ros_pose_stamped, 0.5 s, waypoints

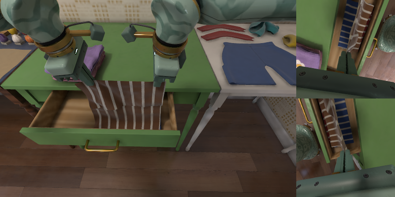R 518 -27 922, 18 12 -98, 98 0 19, 2. L 520 171 925, 19 -12 -97, -98 -1 -19, 2. Base. Head 0 50. Camera 223 0 1197, 64 0 -77, 0 -100 0
right_pose: {position: {x: 0.5183, y: -0.0267, z: 0.9223}, orientation: {x: 0.701, y: 0.705, z: 0.107, w: 0.025}}
right_gripper: {position: 0.0020}
left_pose: {position: {x: 0.5198, y: 0.1706, z: 0.9252}, orientation: {x: -0.701, y: 0.704, z: -0.112, w: 0.025}}
left_gripper: {position: 0.0020}
base: {forward: 0.0000, left: 0.0000, turn_left: 0.000}
head: {pan: 0.001, tilt: 0.873}

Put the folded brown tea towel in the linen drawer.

right_pose: {position: {x: 0.5868, y: -0.0276, z: 0.8171}, orientation: {x: 0.687, y: 0.692, z: 0.191, w: 0.112}}
right_gripper: {position: 0.0000}
left_pose: {position: {x: 0.5901, y: 0.1699, z: 0.8200}, orientation: {x: -0.687, y: 0.690, z: -0.199, w: 0.111}}
left_gripper: {position: 0.0000}
